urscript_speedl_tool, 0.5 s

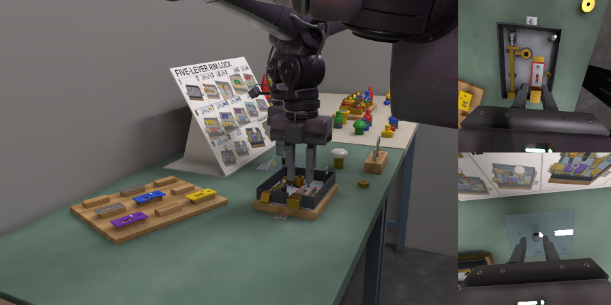R 136 311 1093, 0 100 0, 46 0 89, 34. L 136 288 814, 1 100 0, 88 0 -47, 27. Base. Camera 1208, -1 28 96, 100 2 0

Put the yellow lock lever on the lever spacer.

speedl(in_tool([0.000, 0.000, 0.000, 0.00, 0.00, 0.00]), a=5) # right
rq_move(177) # right
speedl(in_tool([-0.090, -0.186, -0.038, 0.00, 0.00, 0.34]), a=5) # left
rq_move(157) # left
set_base([0.000, 0.000, 0.000])
